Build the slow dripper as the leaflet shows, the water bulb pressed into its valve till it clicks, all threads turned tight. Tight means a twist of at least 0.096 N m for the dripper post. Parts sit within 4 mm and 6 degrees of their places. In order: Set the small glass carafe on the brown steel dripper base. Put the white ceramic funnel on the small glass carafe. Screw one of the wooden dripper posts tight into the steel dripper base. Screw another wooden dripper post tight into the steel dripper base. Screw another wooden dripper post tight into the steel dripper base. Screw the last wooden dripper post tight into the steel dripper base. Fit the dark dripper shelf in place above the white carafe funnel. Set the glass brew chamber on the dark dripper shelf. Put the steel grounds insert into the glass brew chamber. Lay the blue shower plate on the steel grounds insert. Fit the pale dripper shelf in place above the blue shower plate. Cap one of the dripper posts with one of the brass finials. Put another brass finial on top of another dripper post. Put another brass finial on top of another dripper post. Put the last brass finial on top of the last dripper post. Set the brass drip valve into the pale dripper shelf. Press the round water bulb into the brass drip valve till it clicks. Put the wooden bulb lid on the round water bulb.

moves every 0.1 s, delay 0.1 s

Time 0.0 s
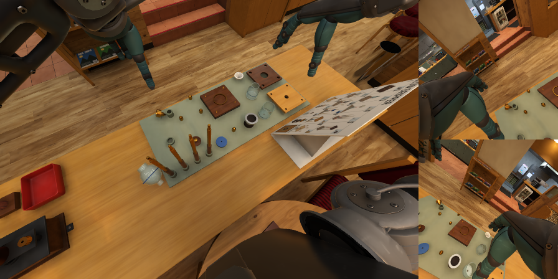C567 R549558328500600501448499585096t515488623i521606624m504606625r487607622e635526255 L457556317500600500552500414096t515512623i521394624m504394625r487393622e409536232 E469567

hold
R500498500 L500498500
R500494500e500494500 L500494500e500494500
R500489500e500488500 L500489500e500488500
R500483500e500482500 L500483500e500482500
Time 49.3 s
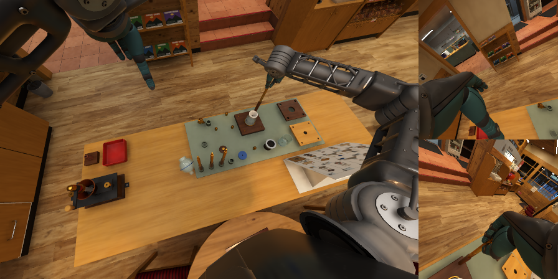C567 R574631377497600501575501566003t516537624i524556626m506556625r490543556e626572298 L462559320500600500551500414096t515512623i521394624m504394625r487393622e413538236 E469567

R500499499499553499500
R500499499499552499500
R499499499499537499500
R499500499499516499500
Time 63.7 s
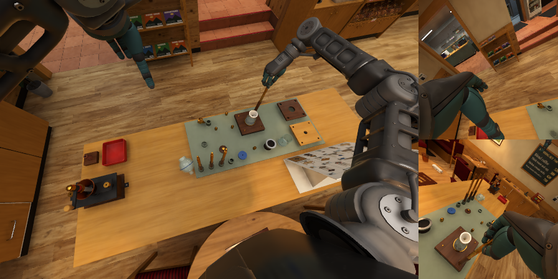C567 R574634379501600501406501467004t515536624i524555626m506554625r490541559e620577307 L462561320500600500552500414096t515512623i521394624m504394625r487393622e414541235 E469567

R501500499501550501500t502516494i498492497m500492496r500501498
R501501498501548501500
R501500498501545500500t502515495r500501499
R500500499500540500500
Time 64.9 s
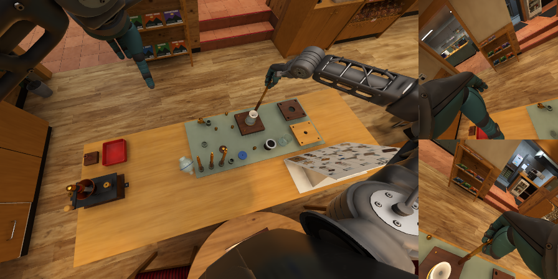C567 R574633378499600500494500600003t515537624i524556626m506556626r490543556e637571288 L462561320500600500552500414096t515512623i521394624m504394625r487393622e414541235 E469567

R499500499500551499500e477509530
R500500499500552499500
R499500499500552499500t502513495i498490496e468506533
R499500499500552499500
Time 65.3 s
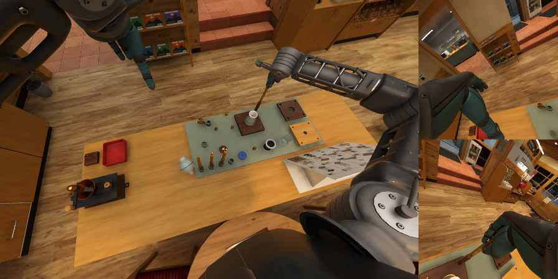C567 R574631377498600500562501578003t515537624i524556626m506556626r490543556e628572297 L462559320500600500551500414096t515512623i521394624m504394625r487393622e413538236 E469567

R499499499499552499500
R499500499499552499500
R499500499499546499500
R499499499499527499500
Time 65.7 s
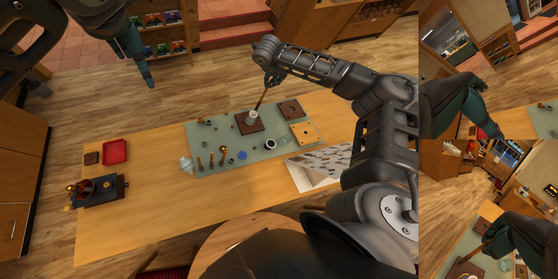C567 R573634378497600501599502516003t515537624i525555626m506555625r490543556e614578311 L462561320500600500552500414096t515512623i521394624m504394625r487393622e414541235 E469567

hold
hold
R499499499500500499500
hold
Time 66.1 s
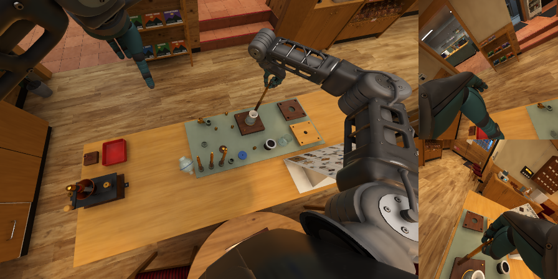C567 R573634378498600501600502492003t516537624i525555626m506554625r490543556e609579313 L462561320500600500552500414096t515512623i521394624m504394625r487393622e414541235 E469567

hold
R500500500500500500500
hold
hold
hold
R500500500
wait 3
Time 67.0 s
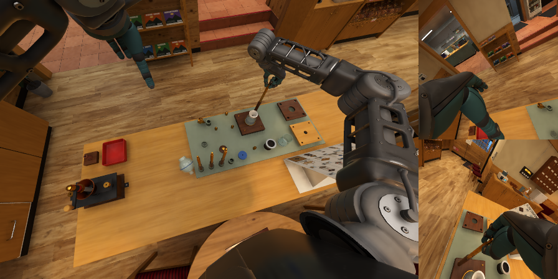C567 R573634378499600501600501491003t516537624i525555626m506554625r490543556e609579314 L462561320500600500552500414096t515512623i521394624m504394625r487393622e414541235 E469567

R500500499t501513496i497492497m500494497
R500499499t500505499i499497499m500498499
R500499499t500499500i500501500m500501500
R500499499499496500500t500497500i500503500m500503500
R500500499499479500500t500495500i500504500m500505500
R500500499500460501500t500492500i500508499m500510500r500499504
R501500499500451501500t500496500i499508499m500507500r500498506
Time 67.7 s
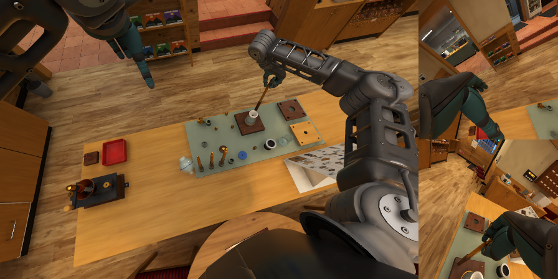C567 R573634378499600501600501504010t515533624i525559626m506557625r490543556e611579312 L462561320500600500552500414096t515512623i521394624m504394625r487393622e414541235 E469567

R502500499500449500500i499504500r500498507
R501500500500448500500m500501500r500499505
R501500500500448500500r500500504
R501500500500449501500
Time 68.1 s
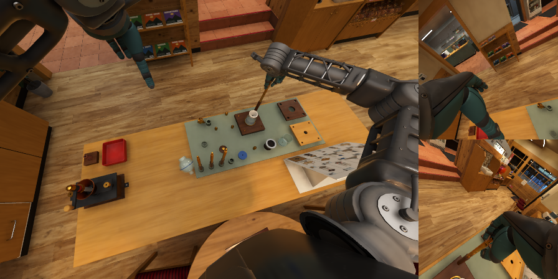C567 R574634378499600500571501570020t515529624i524565626m506564625r490540563e626576302 L462561320500600500552500414096t515512623i521394624m504394625r487393622e414541235 E469567

R501500500500449501500r500500502
R501500501500451501500
R501500501500454501500
R501500501500458501500
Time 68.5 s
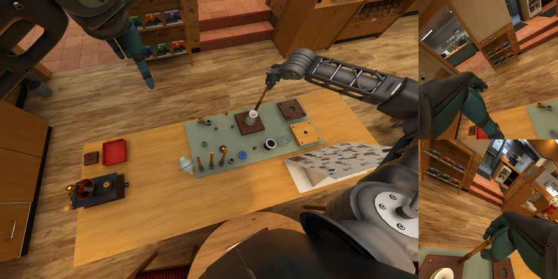C567 R574634378500600500505500600020t515529624i524565626m506564625r490540566e637571289 L462561320500600500552500414096t515512623i521394624m504394625r487393622e414541235 E469567

R501499501500462501500
R501499502500464501500
R501500502500465500500
R501500501500465500500
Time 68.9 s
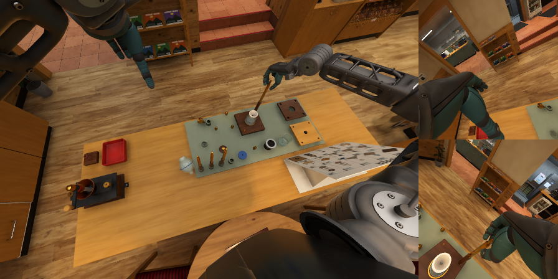C567 R574633378499600500450500586020t515529624i524565626m506564625r490540566e639570286 L462561320500600500552500414096t515512623i521394624m504394625r487393622e414541235 E469567

R500500500500464500500
R499500500500460500500
R499500501500457500500
R499500501500453500500e476508529 Le500500500
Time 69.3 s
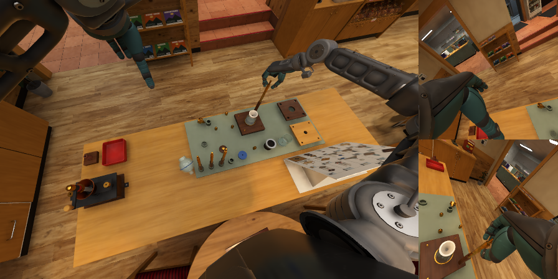C567 R574633379500600500413500549020t515529624i524565626m506564625r490540566e636572290 L462561320500600500552500414096t515512623i521394624m504394625r487393622e414541235 E469567

R499500501500450500500
R499499501500449500500
R499501500499448500500
R499500500499448500500e452506535
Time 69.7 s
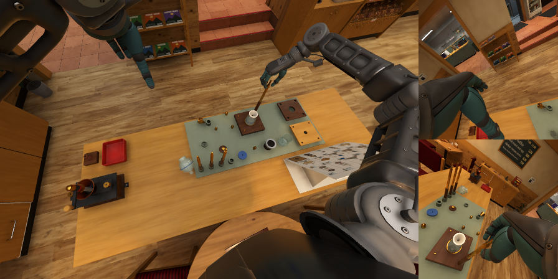C567 R574633379500600501402500481020t515529624i524565626m506564625r490540566e624575303 L462561320500600500552500414096t515512623i521394624m504394625r487393622e414541235 E469567

R499500500500448499500
R500500500500461499500
R500501500500482499500
hold
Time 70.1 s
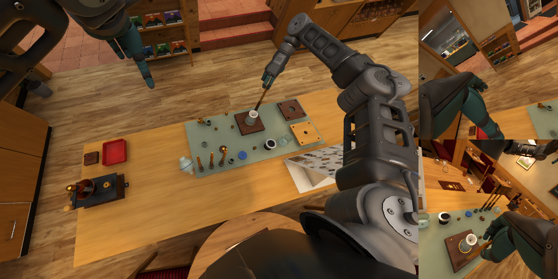C567 R573634379499600501437500423020t515529624i524565626m506564625r490540566e606577315 L462561320500600500552500414096t515512623i521394624m504394625r487393622e414541235 E469567

R501500500500500499500
hold
R500500500
Rt500501500i500498500m500499500
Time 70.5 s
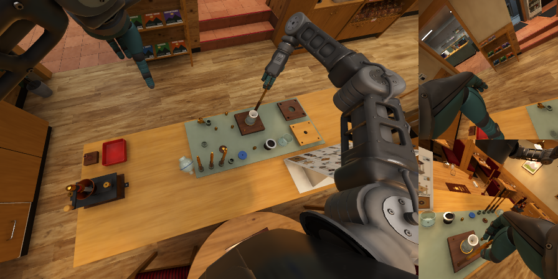C567 R574634379499600501440500420020t515529624i524565626m506564625r490540566e605577316 L462561320500600500552500414096t515512623i521394624m504394625r487393622e414541235 E469567

Rt500505500i500494500m500495500
hold
Rt500505500i500494500m500495500
Rt499505500i500494500m500495500
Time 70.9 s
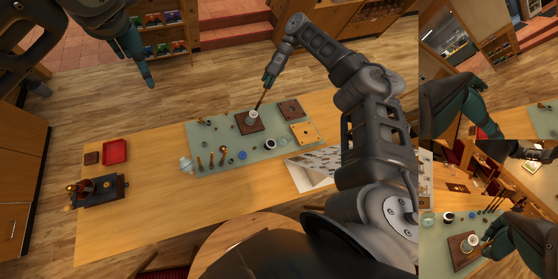C567 R574634379500600501440500420011t516533625i524559626m506560625r490540566e605577316 L462561320500600500552500414096t515512623i521394624m504394625r487393622e414541235 E469567

Rt499500500i500494500m500495500
Ri499493500m500495500
Rt500505499i499497499m500499499
Rt501513497i499496498m500497498r500500498
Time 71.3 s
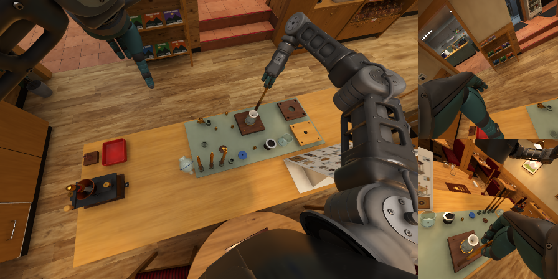C567 R574634379500600501440500420006t515533625i524554627m506555626r490540566e605577316 L462561320500600500552500414096t515512623i521394624m504394625r487393622e414541235 E469567

Rt502519494i498495497m499495497r500500497
Rt502513496i498495498m500495498r500500497
Rr500500497
Ri499494497m500495497r500500497
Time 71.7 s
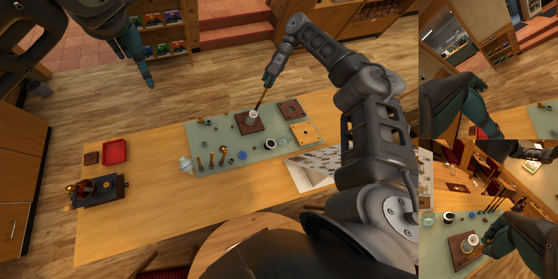C567 R574634379500600501440501420004t515536625i524554626m506556625r490540563e605577316 L462561320500600500552500414096t515512623i521394624m504394625r487393622e414541235 E469567

R500500500500513500500t501512496r500500497
R500500500500533499500t501513495r500500497e530495484
R501500499500547500500t501514495m499495498r500501497
R501500499500551500500t502514495i498494498m499494497
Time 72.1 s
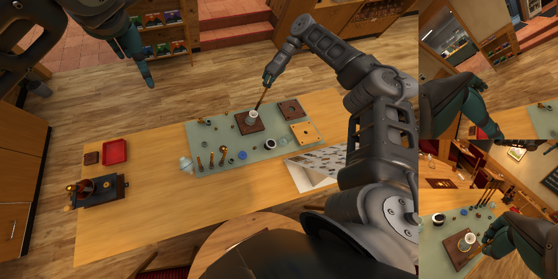C567 R574634379501600501418501442004t514536624i524554625m506556625r490541559e610577313 L462561320500600500552500414096t515512623i521394624m504394625r487393622e414541235 E469567

R501500499500552500500t503515495i498493498m500493497r500501498
R500500499501552500500t504515495m500492497r500501498
R501500499501550501500
R501500499501547501500r500501499
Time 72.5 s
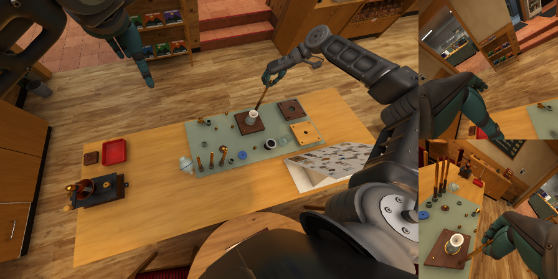C567 R574633379501600500401501514003t514537624i524554626m506556625r490542556e628574299 L462561320500600500552500414096t515512623i521394624m504394625r487393622e414541235 E469567

R500500499500544500500
R500500499500540500500
R500500499501537500500
R500500499501536500500
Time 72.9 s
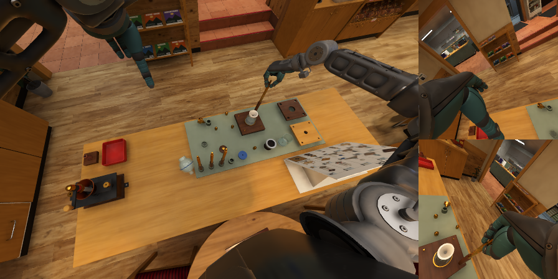C567 R574633378499600499427500569003t514537624i524554626m506556625r490543556e637571288 L462561320500600500552500414096t515512623i521394624m504394625r487393622e414541235 E469567

R501500499500536499500t504514495i497492497m500492496
R501500499500536499500
R500500499500538499500
R500500499500541499500
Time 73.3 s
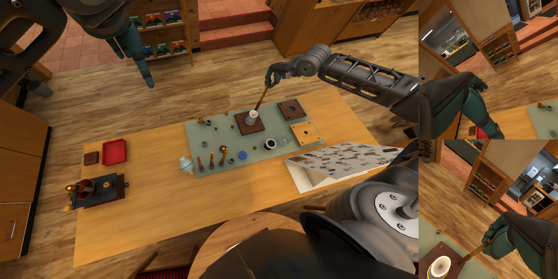C567 R574633378499600500471500596003t514538624i524555626m506557626r490543556e639570286 L462561320500600500552500414096t515512623i521394624m504394625r487393622e414541235 E469567

R500500500500545499500
R500500500500549499500
R500500499500551499500e477508531
R500500499500552499500
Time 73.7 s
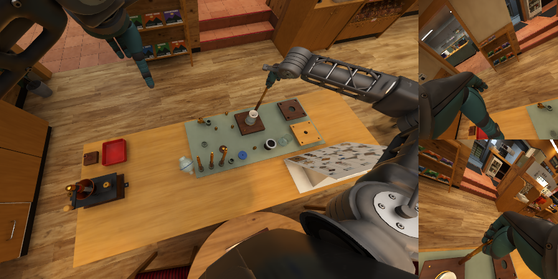C567 R574633378498600500537501593003t515538624i524555626m506557625r490543556e634573292 L462561320500600500552500414096t515512623i521394624m504394625r487393622e414541235 E469567

R500500499500552498500
R501500499500553498500m499489495
R501500499499553499500e463508529
R501500499499552499500
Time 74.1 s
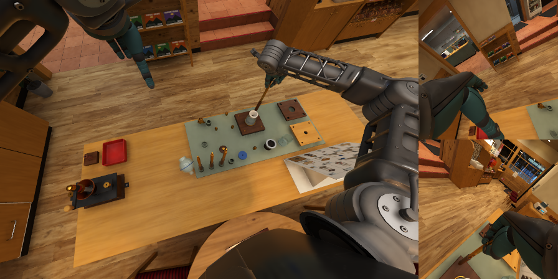C567 R573634378498600501591502542002t514538624i523552625m506558626r490543556e621577305 L462561320500600500552500414096t515512623i521394624m504394625r487393622e414541235 E469567

R500500499499545499500i499497498m500488494
R499501498499527499500
Rt500512496i501500500
hold
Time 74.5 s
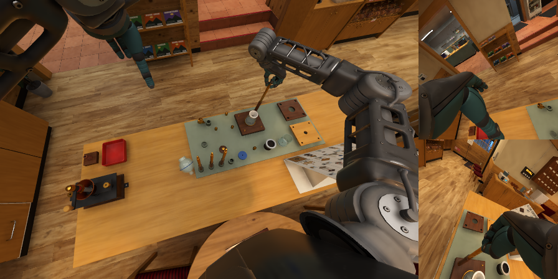C567 R574633378498600501600502491000t518539623i522549623m507559626r490543556e609579313 L462561320500600500552500414096t515512623i521394624m504394625r487393622e414541235 E469567

hold
R500501499500500500500t497511496m498486493
hold
hold
Rt497511496i498497498m499488494
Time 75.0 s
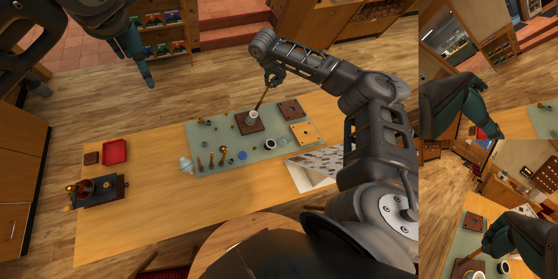C567 R574633379498600501600502491000t518539624i524550624m506558626r490543556e609579313 L462561320500600500552500414096t515512623i521394624m504394625r487393622e414541235 E469567

Rt497508497m499490495
R498501498t499503499i500499500m500497499
Rt500499500i501501501m500501500
Rt500497500i501503500m500503500
R499501498499495500500t500495500i500505500m500505500
R500502498499476500500t498486500i501518500m500512499r500498504
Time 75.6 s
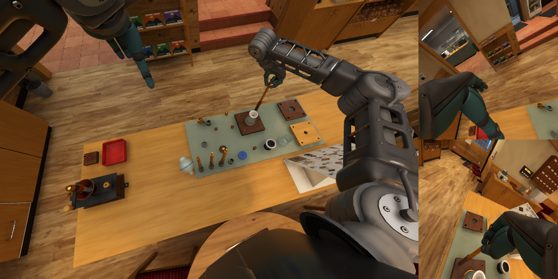C567 R573633379498600501600502490004t518537624i524552624m506561626r490543556e609579313 L462561320500600500552500414096t515512623i521394624m504394625r487393622e414541235 E469567

R501502499500456500500t498489501i501519500m500509500r500497506
R501502499500445500500t498493500i499516499m500504499r500497507e538488475
R501500500500443500500t498498500i499504500r500499506
R501499500500443500500i499498501m500499500
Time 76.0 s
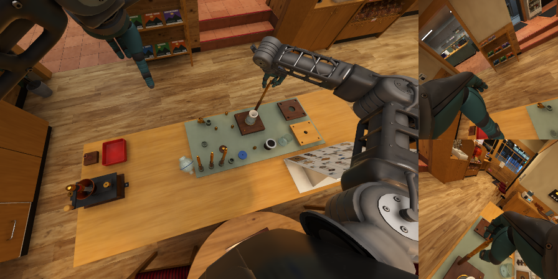C567 R574634378498600500591501542031t516525624i525572624m506570625r490540562e619577307 L462561320500600500552500414096t515512623i521394624m504394625r487393622e414541236 E469567

R501500499500443500500i500496501r500501502
R501500500500443500500
R501500501500445501500r500500501
R501499501500451501500
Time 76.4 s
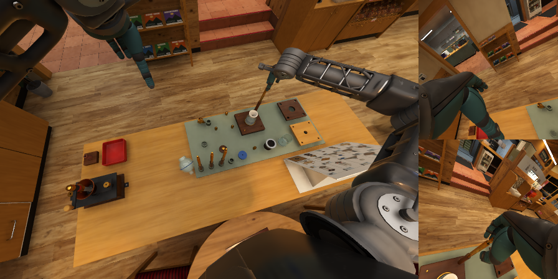C567 R574634378499600499530501595030t515524624i524570625m506569625r490540565e634573293 L462561320500600500552500414096t515512623i521394624m504394625r487393622e414541236 E469567

R501499501500457501500
R501499501500463500500
R500498501502476497500
R499497501504488493500
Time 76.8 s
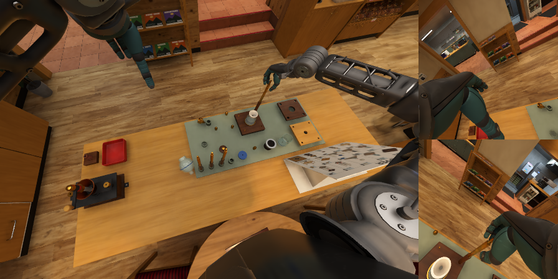C567 R574634378500600499466500594030t515524624i524569625m506569625r490540566e639570286 L462561320500600500552500414096t515512623i521394624m504394625r487393622e414541235 E469567

R498497499506492489500
R498496499507492486500
R498496499508492485500
R498497499509492486500
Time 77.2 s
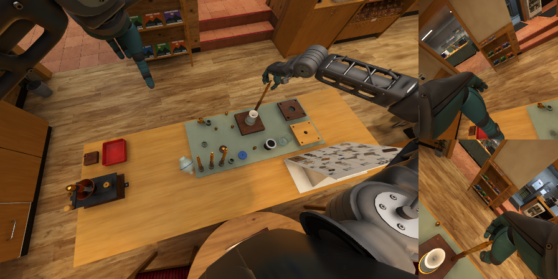C567 R574632378514599508452499588030t515524624i524569625m506569625r490540566e638570287 L462561320500600500552500414096t515512623i521394624m504394625r487393622e414541235 E469567

R498500498510491487500
R499501498510491488500
R499501498510491488500
R499501498511492488500
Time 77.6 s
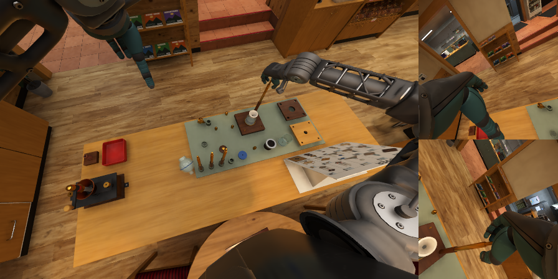C567 R574632378531592525441498581030t515524624i524569625m506569625r490540566e638570286 L462561320500600500552500414096t515512623i521394624m504394625r487393622e414541235 E469567

R499502498511492488500
R499502498511491488500
R499501498511491488500
R499502498511491488500
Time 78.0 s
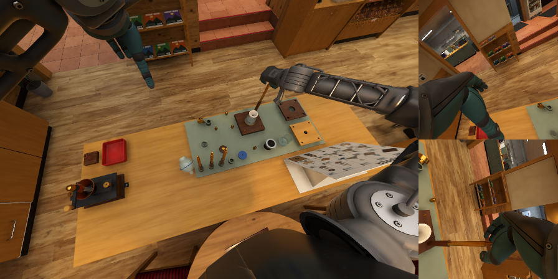C567 R574632378542580543431497572030t515524624i524569625m506569625r490540566e639570286 L462561320500600500552500414096t515512623i521394624m504394625r487393622e414541235 E469567

R499502498511491488500
R500504498511492488500
R499508498512493488500
R498514498513494489500
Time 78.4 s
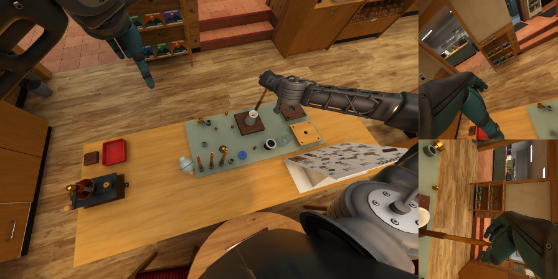C567 R574632378548563561422499563030t515524624i524569625m506569625r490540566e639570285 L462561320500600500552500414096t515512623i521394624m504394625r487393622e414541235 E469567

R497521498512494492500
R499529498509493494500
R500540498506490496500
R501549498504489497500
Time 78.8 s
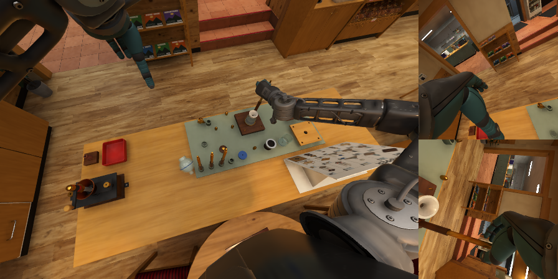C567 R573640378549545574417500555030t515524624i524569625m506569625r490540566e638573288 L462561320500600500552500414096t515512623i521394624m504394625r487393622e414541235 E469567

R502553498502489499500
R501551499501490500500
R501542500500491500500
R501530500500493500500e492508509
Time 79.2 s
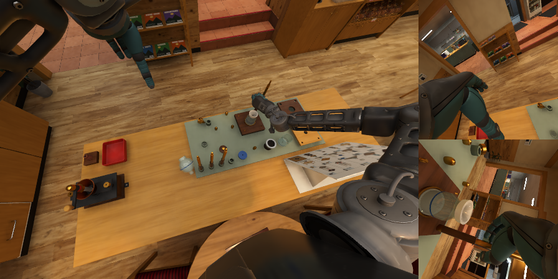C567 R573661377538541583409500542030t515524624i524569625m506569625r490540566e634579292 L462561320500600500552500414096t515512623i521394624m504394625r487393622e414541235 E469567

R501515500
hold
hold
hold
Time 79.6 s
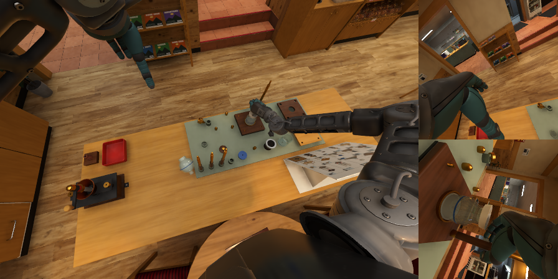C567 R573670378533541585407500536030t515524624i524569625m506569625r490540566e631582295 L462561320500600500552500414096t515512623i521394624m504394625r487393622e414541235 E469567

hold
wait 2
Rt500505500i500496500m500495500
R500500499
Ri500495500m500495500
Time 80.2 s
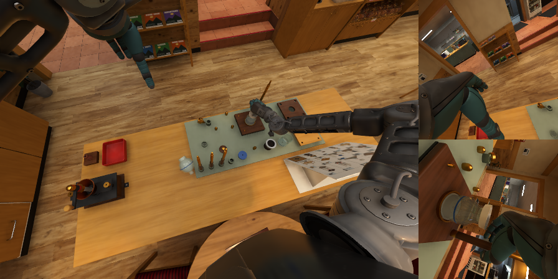C567 R573670377533541585407500536025t515527624i524567625m506567625r490540566e632582295 L462561320500600500552500414096t515512623i521394624m504394625r487393622e414541235 E469567

Rt500504500i500495500m500495500
Rt500504500i500495500m500495500
Rt500504500i500495500m500495500
Rt500504500i500495500m500500499
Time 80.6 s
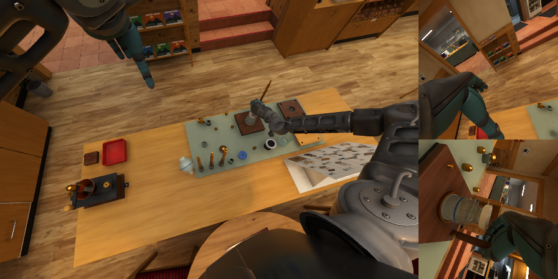C567 R573670377533541585407500536015t515531625i524561626m506561626r490540566e632582294 L462561320500600500552500414096t515512623i521394624m504394625r487393622e414541235 E469567

Rt500505498i499498499m500497498
Rt501516494i498493497m500491496r500501498
R501500501500501500500t503526489i498488495m499486494r500500497
R499500501500505500500t503528488i498486494m499485493r500500497
R498500501500510500500t503527489i498486495r500500497
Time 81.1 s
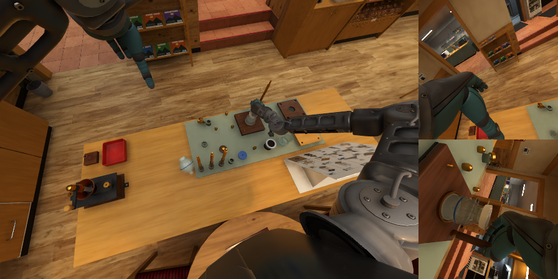C567 R573670377534541584407500537012t515534624i524560625m506561625r490540564e632582295 L462561320500600500552500414096t515512623i521394624m504394625r487393622e414541235 E469567

R498500501500513500500r500500497
R499500501500513500500r500500497
R499500501500513499500i497488496r500500497
R499500501500514499500
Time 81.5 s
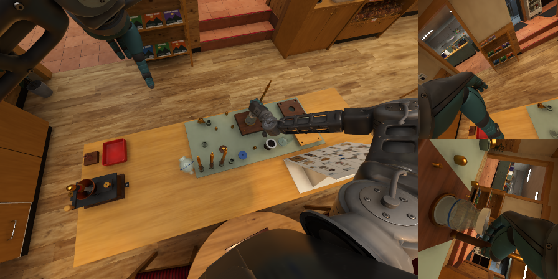C567 R573670377548542577415500553011t515533624i524559625m506560625r490540560e628584297 L462561320500600500552500414096t515512623i521394624m504394625r487393622e414541236 E469567

R499500502500514500500t504528488r500501497
R500500502500513500500
R500500502500513500500
R500500502500514499500r500501499
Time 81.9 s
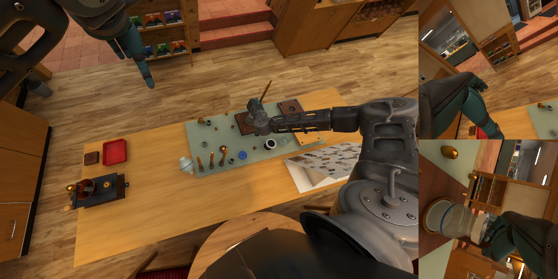C567 R573670377562542566427500568011t514533624i523558625m506560625r490541557e624588301 L462561320500600500552500414096t515512623i521394624m504394625r487393622e414541236 E469567

R501500502500514499500
R502500502500513500500e486505510
R502500502501508500500
hold
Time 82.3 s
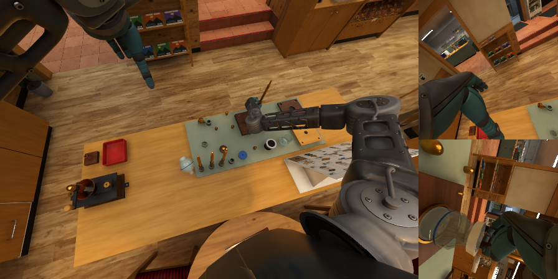C567 R572670377573542554441501580008t516535623i523557625m506560625r490542556e618591305 L462561320500600500552500414096t515512623i521394624m504394625r487393622e414541235 E469567

hold
Rt503524489m499485493r500501500
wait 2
R501500500
hold
Rt501522491m499484493
